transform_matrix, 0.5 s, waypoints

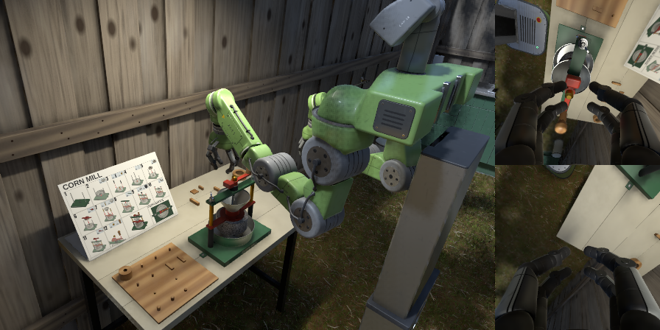R 458 -378 291, 8 -11 -99, 82 57 0, 19, tips 18 -18 146, 18 18 146, -18 18 146, -18 -18 146. L 556 59 350, 5 -17 -98, 96 27 0, 33, tips 19 25 146, 18 -24 147, -18 -24 146, -18 24 146. Base. Camera -210 862 932, 56 -69 -46, -75 -66 7
right matrix: -0.563 0.823 0.079 0.458 0.815 0.568 -0.113 -0.378 -0.138 0.001 -0.990 0.291; gripper: 0.019; thumb: 0.018 -0.018 0.146; index: 0.018 0.018 0.146; middle: -0.018 0.018 0.146; ring: -0.018 -0.018 0.146
left matrix: -0.266 0.963 0.048 0.556 0.947 0.270 -0.175 0.059 -0.181 -0.001 -0.983 0.350; gripper: 0.033; thumb: 0.019 0.025 0.146; index: 0.018 -0.024 0.147; middle: -0.018 -0.024 0.146; ring: -0.018 0.024 0.146
base: 0.000 0.000 0.000

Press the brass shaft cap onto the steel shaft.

right matrix: -0.563 0.823 0.078 0.458 0.815 0.568 -0.114 -0.378 -0.138 -0.001 -0.990 0.290; gripper: 0.020
left matrix: -0.266 0.963 0.043 0.557 0.948 0.269 -0.170 0.145 -0.176 -0.004 -0.984 0.365; thumb: 0.019 0.024 0.147; middle: -0.018 -0.023 0.146
